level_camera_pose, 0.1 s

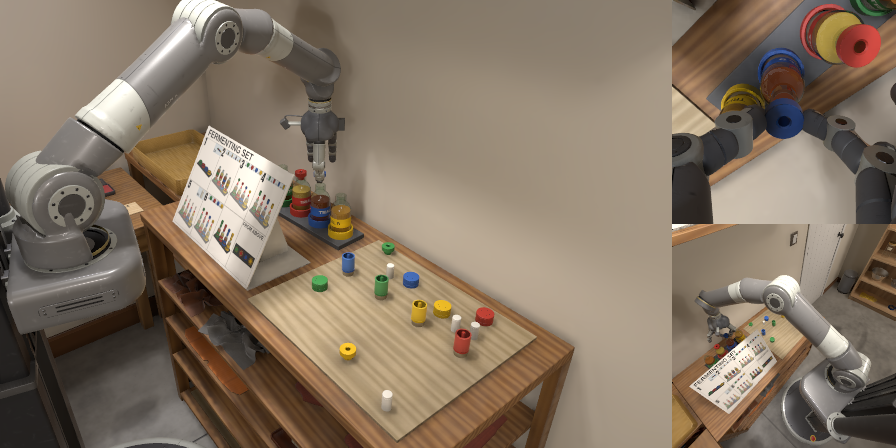R -40 614 1339, 0 100 4, 3 -4 100, 25, tips 0 -25 175, 30 94 177, 0 23 177, -30 95 176. Base. Camera 796, 0 50 86, 100 -1 0
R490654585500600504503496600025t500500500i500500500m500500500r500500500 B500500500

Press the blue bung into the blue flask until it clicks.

R490655585500600504503496600010t500528487m500457478
